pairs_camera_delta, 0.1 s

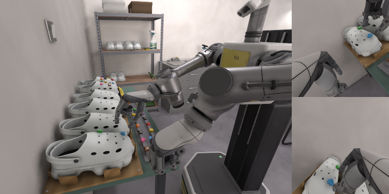R -81 93 531, -43 90 6, -85 -38 -36, 24, tips 13 20 135, 16 74 136, 7 47 80, -11 44 71. L 51 187 386, -1 92 38, 97 -9 24, 15, tips 15 -29 135, 17 -72 135, 7 -47 81, -11 -44 71. Camera 430, -1 -92 -39

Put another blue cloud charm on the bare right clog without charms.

R: position x=+14 y=-2 z=+12 rotation rx=+2.3 ry=-6.2 rz=-3.7 grip=-6 thumb thumb_x=+1 thumb_y=+6 thumb_z=-1 index index_x=+0 index_y=+0 index_z=+0 middle middle_x=+0 middle_y=+0 middle_z=+0 ring ring_x=+0 ring_y=+0 ring_z=+0 | L: position x=+0 y=-1 z=+0 rotation rx=-0.1 ry=+0.0 rz=+0.0 grip=+1 thumb thumb_x=+0 thumb_y=+0 thumb_z=+0 index index_x=+0 index_y=+0 index_z=+0 middle middle_x=+0 middle_y=+0 middle_z=+0 ring ring_x=+0 ring_y=+0 ring_z=+0
